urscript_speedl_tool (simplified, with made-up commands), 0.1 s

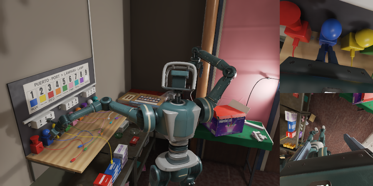R 438 412 1483, 0 100 0, 96 0 29, 110. L -616 769 1141, -60 77 20, 31 0 95, 12. Base. Camera 827, 0 35 94, 100 0 0

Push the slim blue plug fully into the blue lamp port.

right: speedl(in_tool([0.000, 0.000, 0.000, 0.00, 0.00, 0.00]), a=5)
right: rq_move(0)
left: speedl(in_tool([0.001, 0.000, -0.009, 0.00, 0.00, 0.00]), a=5)
left: rq_move(255)
set_base([0.000, 0.000, 0.00])
